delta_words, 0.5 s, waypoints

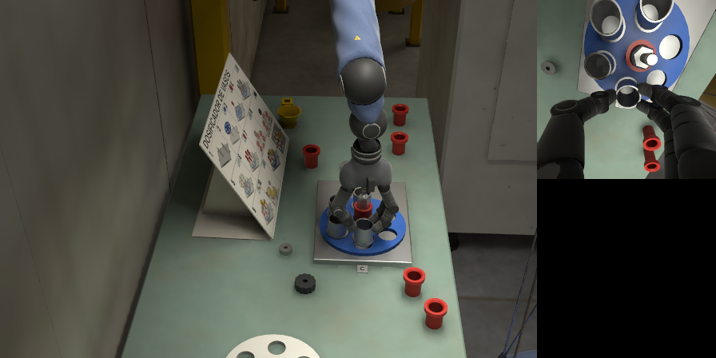R 175 1105 1305, 0 100 0, 99 0 14, 31, tips 0 -26 176, 15 27 177, -15 27 177. Base. Camera 2009, -2 60 80, 100 3 0

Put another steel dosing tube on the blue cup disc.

R left 2 down 7 near 1 tipaway 1 tipright 1 close 15t500523491i500480494m500480494 B500500500
